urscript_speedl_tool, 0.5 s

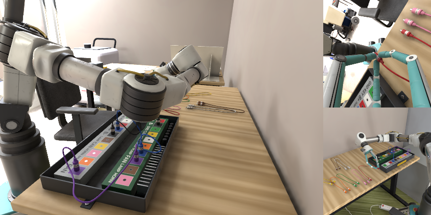R -112 266 816, -75 64 19, 62 77 -16, 8, tips 0 -9 198, 11 4 199, -11 4 199. Base. Camera 346, 1 36 93, 100 -2 0

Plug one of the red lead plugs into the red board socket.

speedl(in_tool([-0.110, 0.028, -0.009, 0.19, 0.00, -0.01]), a=5)
rq_move(255)
set_thumb([0.000, 0.000, 0.000])
set_index([-0.001, 0.002, 0.000])
set_middle([0.002, 0.002, 0.001])
set_base([0.000, 0.000, 0.000])
